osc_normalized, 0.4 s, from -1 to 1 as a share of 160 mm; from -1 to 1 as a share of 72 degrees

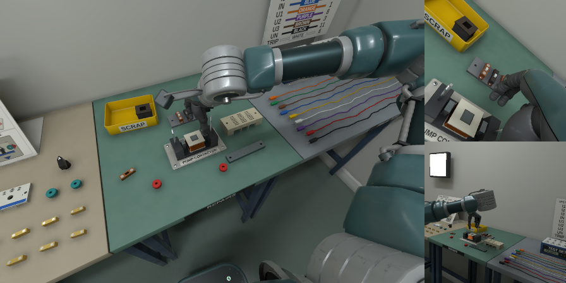R 474 -103 119, -1 0 -100, 99 12 -2, 57, tips 15 10 125, 24 82 125, 7 82 125, -10 41 59, -21 39 54. Base. Camera 125 -27 483, 59 -20 -78, -32 -95 0

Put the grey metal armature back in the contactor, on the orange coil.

[-0.190, -0.373, 0.110, 0.003, -0.008, 0.011, -0.21, 0.000, 0.000, 0.000, 0.000, 0.009, 0.000, 0.000, 0.000, 0.000, 0.001, 0.001, 0.005, -0.002, 0.000, 0.009, 0.000, 0.000, 0.000]
